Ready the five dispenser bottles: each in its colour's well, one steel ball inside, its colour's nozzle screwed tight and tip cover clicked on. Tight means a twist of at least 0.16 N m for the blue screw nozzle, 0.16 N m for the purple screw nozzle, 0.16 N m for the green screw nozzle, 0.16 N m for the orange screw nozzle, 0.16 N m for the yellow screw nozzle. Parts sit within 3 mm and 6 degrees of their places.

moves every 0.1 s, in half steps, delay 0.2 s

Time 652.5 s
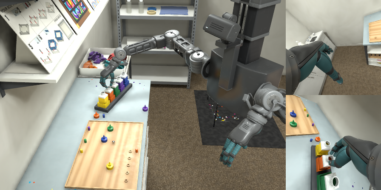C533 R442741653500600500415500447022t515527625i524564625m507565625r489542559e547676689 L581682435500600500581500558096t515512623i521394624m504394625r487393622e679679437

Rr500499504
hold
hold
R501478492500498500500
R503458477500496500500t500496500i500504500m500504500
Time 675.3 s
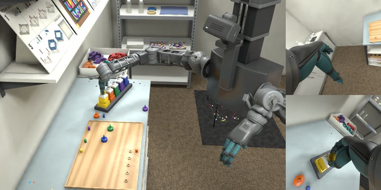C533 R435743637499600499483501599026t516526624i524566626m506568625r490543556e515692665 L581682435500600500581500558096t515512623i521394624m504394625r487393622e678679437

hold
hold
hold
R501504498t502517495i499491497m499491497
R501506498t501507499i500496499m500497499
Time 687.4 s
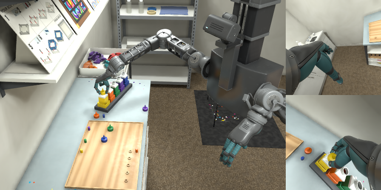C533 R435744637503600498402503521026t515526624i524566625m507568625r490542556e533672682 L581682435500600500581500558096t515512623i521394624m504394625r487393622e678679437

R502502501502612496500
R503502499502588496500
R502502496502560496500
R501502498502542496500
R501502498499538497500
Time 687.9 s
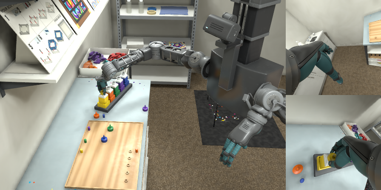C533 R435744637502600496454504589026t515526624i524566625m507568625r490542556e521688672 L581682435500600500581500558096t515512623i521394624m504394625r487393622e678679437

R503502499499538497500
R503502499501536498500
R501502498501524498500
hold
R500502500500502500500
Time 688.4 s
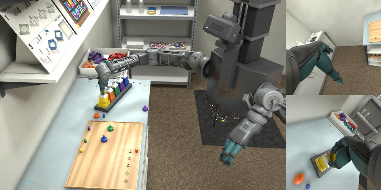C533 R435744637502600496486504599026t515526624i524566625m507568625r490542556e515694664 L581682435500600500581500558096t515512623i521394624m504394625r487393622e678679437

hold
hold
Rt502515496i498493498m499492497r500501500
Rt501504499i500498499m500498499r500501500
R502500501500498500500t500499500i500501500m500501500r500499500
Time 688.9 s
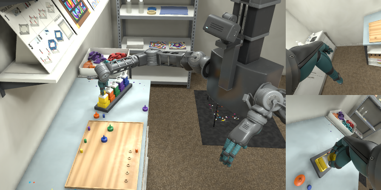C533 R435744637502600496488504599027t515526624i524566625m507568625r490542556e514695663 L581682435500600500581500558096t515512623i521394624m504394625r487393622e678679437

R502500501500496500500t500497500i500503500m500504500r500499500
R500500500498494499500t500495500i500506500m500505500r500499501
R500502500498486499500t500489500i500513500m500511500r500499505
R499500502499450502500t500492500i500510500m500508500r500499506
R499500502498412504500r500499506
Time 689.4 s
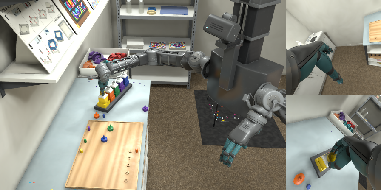C533 R435744637503600496484505599037t515521624i524571625m507573625r490542556e515695663 L581682435500600500581500558096t515512623i521394624m504394625r487393622e678679437

R501498503498392506500r500499505
R501498498496388505500
R501498498496388505500r500500502e563424551
R500500500496390505500r500500501
R502498501496404505500r500500501
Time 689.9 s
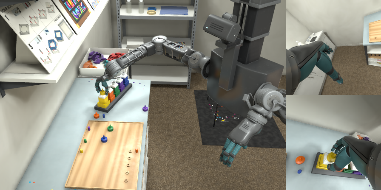C533 R435745637503600497417505556051t515514624i524580625m506579625r490540565e526681677 L581682435500600500581500558096t515512623i521394624m504394625r487393622e679679437

R502498501496418505500
R499498502497426503500
R498500504498430504500
R497500501498434504500
R497500501498436504500
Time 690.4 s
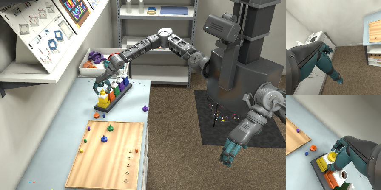C533 R435745637504600497402503480051t515514624i524580625m506579625r490540566e535671683 L581682435500600500581500558096t515512623i521394624m504394625r487393622e678679437

R498500499498434504500
R500500500498428504500
R500500500497426503500
R500500500497416503500
R498500499498402504500
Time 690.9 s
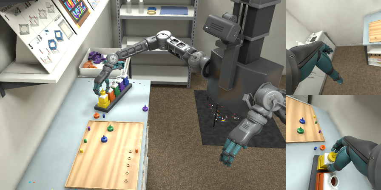C533 R435745637503600497431500428051t515514624i524580625m506579625r490540566e533675682 L581682435500600500581500558096t515512623i521394624m504394625r487393622e678679437

R499500497498394506500
R501500498498392504500
R503500499499414502500
R501502498502454501500
R501502503502484501500
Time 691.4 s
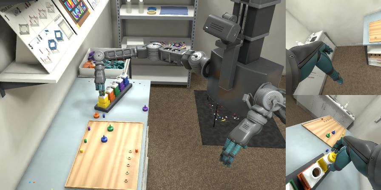C533 R435744637502600495511495401051t515514624i524580625m506579625r490540566e517688668 L581682435500600500581500558096t515512623i521394624m504394625r487393622e678679437

R501502503503496499500
hold
hold
hold
R500500500504502502500t500506500i499494500m500494500
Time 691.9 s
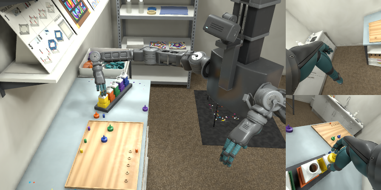C533 R435744637502600496524496403051t515514624i524580625m506579625r490540566e512691661 L581682435500600500581500558096t515512623i521394624m504394625r487393622e678679437

R498498499507502505500t500512500i499488500m500488500
R500498500507504503500t500512500i500488500m500488500
R500500500504504502500t500511500i500489500m500488500
R498500499502504501500t500504500m499500500
R500500500500510500500t501506498i499500499m500498498r500500499
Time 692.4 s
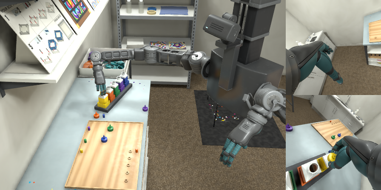C533 R435744637500600500522500403030t515524625i524568625m507569625r490540566e513690663 L581682435500600500581500558096t515512623i521394624m504394625r487393622e678679437

R499502502500542500500t502515496i499497499m500494497r500500497
R499502502501576498500t502517495i499495498m500492497
R501500503501594498500t501513497m499493498r500500497
R500500500501598498500t501514496i499493498m499491497r500500497
R500500500500592500500t502517495i499493498e558452548
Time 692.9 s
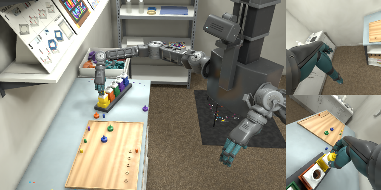C533 R435744637501600501485501401027t515526624i524568625m507568625r490540563e520687671 L581682435500600500581500558096t515512623i521394624m504394625r487393622e678679437

R500500500500586500500t502518495i499492498m500490497r500500497
R500500500500580500500
R500500500500574500500r500501497
R500500500500570500500
R500500500501570498500e507488503
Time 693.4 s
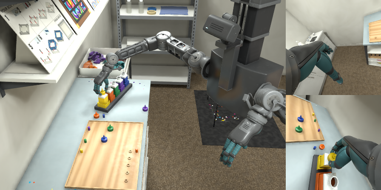C533 R435744637503600501420503440027t515526624i524567625m506568625r490540559e533676682 L581682435500600500581500558096t515512623i521394624m504394625r487393622e678680437

R501502498501570498500t502513497i499495499m500493498r500501499
R500502500501574498500t502512497
R502502501501582498500t502514496i499494498m500492497r500501499
R500502500503592499500t501512497i499495499m499493498r500501499
R500502500503598497500t501515496i499494498m499492497
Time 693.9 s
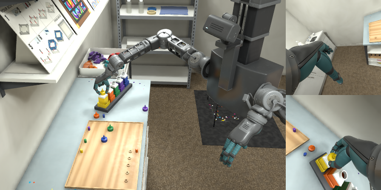C533 R435745637504600499400504500027t515526624i524568625m507568625r490542557e534673682 L581682435500600500581500558096t515512623i521394624m504394625r487393622e678680437

R500502500502592496500t501517495i499493498m499491497
R500502500501560498500t502518495m500491497
hold
Rt502515496i499495499m500492498
Rt501512497i499496499m500494498
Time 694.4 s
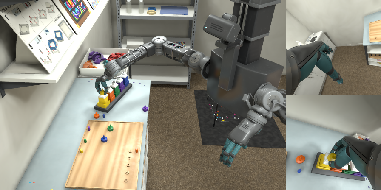C533 R435745637504600498422505563027t515526624i524567624m506568625r490543556e526682677 L581682435500600500581500558096t515512623i521394624m504394625r487393622e678680437

hold
R502500501500502500500
R502500501500510500500
R500502500501524498500
R499502497501534498500
R501502498503538499500t502513497
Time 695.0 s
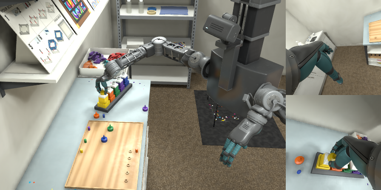C533 R435745637504600498426504567028t515525624i523567624m506568625r490543556e525682676 L581682435500600500581500558096t515512623i521394624m504394625r487393622e678680437

R500502500503538499500t503514496i499495499m500492498
R500502500501538498500t503516496i499494499e476518475
R501502498501538498500t504518495i499493499m499490497
R503502499503538499500t505518495
R502502501503538499500m499489496
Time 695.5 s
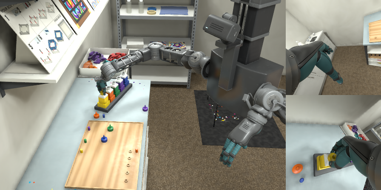C533 R434745637504600498452504588027t512526624i523567624m507569625r490543556e519688670 L581682435500600500581500558096t515512623i521394624m504394625r487393622e678679437

R502502501501540498500t507517495
R502502501501540498500
R501500498503540499500
R501500498503534499500
R500500500501524498500t509517496i498492498
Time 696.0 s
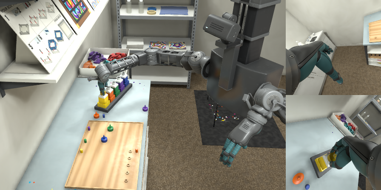C533 R435745637504600498484503599026t511527623i524567625m506568625r490543556e514693663 L581682435500600500581500558096t515512623i521394624m504394625r487393622e678679437

R502500501501516498500
R502500501500514500500t511517496
R502502501500514500500
R502502501500514500500
R500500500500512500500t511518495
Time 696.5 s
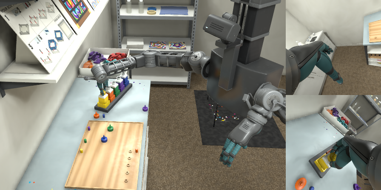C533 R435745637504600498502502600026t511526624i524567625m506568625r490543556e511696658 L581682435500600500581500558096t515512623i521394624m504394625r487393622e678679437

hold
hold
Rt509514497i498494499m499493498
R502500501t503505499i499498499m500497499e497490501
R502498501t500499500i500501500m500501500
R502492501t500497500i500503500m500503500
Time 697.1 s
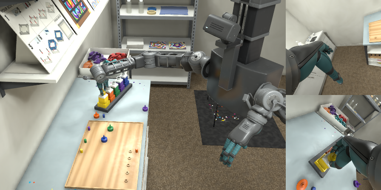C533 R435745637504600498507502600026t512526624i524567625m506568625r490543556e510696656 L581682435500600500581500558096t515512623i521394624m504394625r487393622e678679437

R501470498t500496500i500505500m500505500e494476500
R497446497500498500500t502489500i500511500m500510500r500498504e494448504
R495432491500488500500t503491500i499509500m500508500r500497506e499446508
R494434482499474502500r500498507
R492452473499466502500r500500506
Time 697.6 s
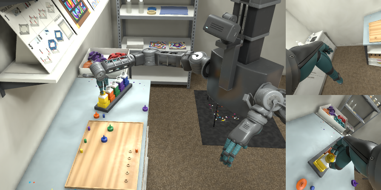C533 R435739636504600498507502600039t512520624i525574625m506574625r490542557e510690657 L581682435500600500581500558096t515512623i521394624m504394625r487393622e678679437

R489472469499464502500
R489486469499462502500
R488492471499462502500r500500501
R490496472501464503500t501500500
R491498470501464503500
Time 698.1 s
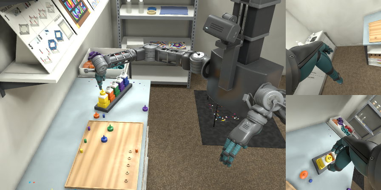C533 R432728630503600499479502598050t514514624i524579625m506579625r490541565e510685659 L581682435500600500581500558096t515512623i521394624m504394625r487393622e678680437

R491500470499462502500
R488502471499462502500
R488504471499464502500
R491508470499464502500
R490516472501462503500
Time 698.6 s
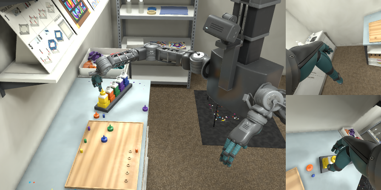C533 R430728623502600500448501585050t515514624i524579625m506579625r490540566e512685661 L581682435500600500581500558096t515512623i521394624m504394625r487393622e678680437

R490528472501464503500
R490552476499470502500
R493578482499476502500
R498600490499486502500e502514501
R500606496e498514495
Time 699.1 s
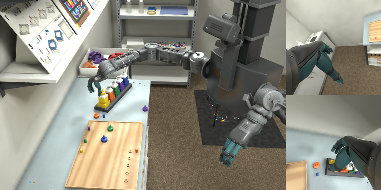C533 R427734615500600500424500565050t515514624i524579625m506579625r490540566e513686662 L581682435500600500581500558096t515512623i521394624m504394625r487393622e678680437

R500592500
R500568500500500500500
R500538500
R500516500
hold
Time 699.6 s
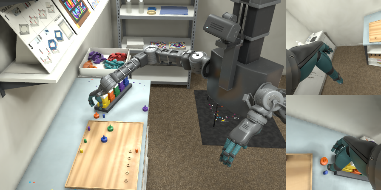C533 R427757614500600500420500560050t515514624i524579625m506579625r490540566e512690661 L581682435500600500581500558096t515512623i521394624m504394625r487393622e679679437

hold
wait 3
R496516494
R491532490
R493542491
R495542496
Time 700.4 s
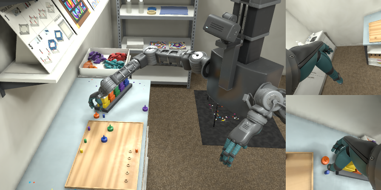C533 R427760614500600500420500560050t515514624i524579625m506579625r490540566e512691660 L581682435500600500581500558096t515512623i521394624m504394625r487393622e679679437

R498540499
R500536500t500506500i500495500m500495500
R500522500t500512500i500488500m500489500
R502510501t500512500i500488500m500489500
R500502500t500510500i500489500m500489500
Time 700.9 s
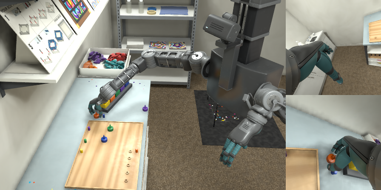C533 R425771612500600500420500560048t515515624i524578625m506578625r490540566e510695657 L581682435500600500581500558096t515512623i521394624m504394625r487393622e679679437

Ri500496500m500491500
Rt501504499i500499499m500498499
Rt501514496i499496498m500496497r500500497
Rt502521494i499492498m500493496
Rt501519495r500500497
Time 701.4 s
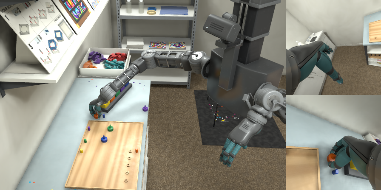C533 R425772612500600500420500560029t515523625i524567625m506567626r490540566e510695657 L581682435500600500581500558096t515512623i521394624m504394625r487393622e679679437

Rt501519495i498489498m500489497r500500497
Ri498489497
Rm499489496r500500497
Rr500501497
R500496500
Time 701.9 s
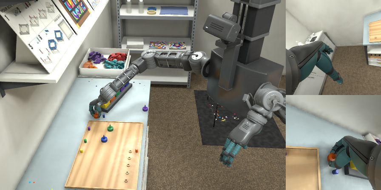C533 R425772612500600500420500560026t515526624i524567625m506568625r490541561e510695657 L581682435500600500581500558096t515512623i521394624m504394625r487393622e679679437

R500472500
R500442500t502520494r500501498
R499412502
R500394500
R500384500e506466516
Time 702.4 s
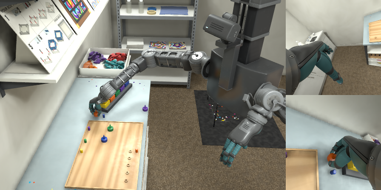C533 R426766612500600500420500560026t515526624i524566625m505567625r490542557e511694658 L581682435500600500581500558096t515512623i521394624m504394625r487393622e679679437

R500386500500498500500e505468513
R501394507500490500500e513472521
R506412511500478500500
R509438519501468498500
R510464522501464498500
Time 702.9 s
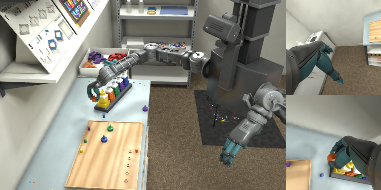C533 R426738613499600500418500557026t515526624i524566625m505567625r490542556e513686662 L581682435500600500581500558096t515512623i521394624m504394625r487393622e678679437

R510480524500462500500
R510486524500460500500
R510492524500460500500
R510494524500460500500
R510498524500460500500
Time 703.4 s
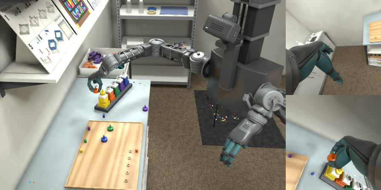C533 R428728618500600501404500529026t515526624i524566625m505567625r490542556e521682672 L581682435500600500581500558096t515512623i521394624m504394625r487393622e678679437

R510500524498460499500
R510500522498460499500
R510500524500460500500
R510500524500460500500
R510500524500460500500
